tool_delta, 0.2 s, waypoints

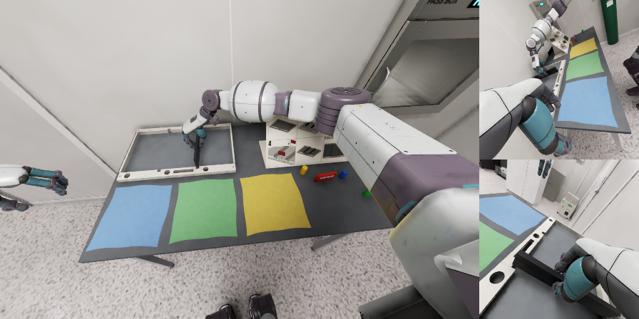R -212 579 554, 0 100 -4, -100 0 -8, 9, tips 22 42 153, 34 70 154, 10 72 155. L -600 450 209, 0 100 1, -81 1 -58, 74, tips 21 -10 153, 30 -105 154, 6 -105 155. Base. Head -15 52. Camera 644, 0 78 62, 100 0 0

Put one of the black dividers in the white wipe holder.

R498500507500500500491t502517494i498491497m499492496 L500500501500500500501t500501500i500500500m500499500
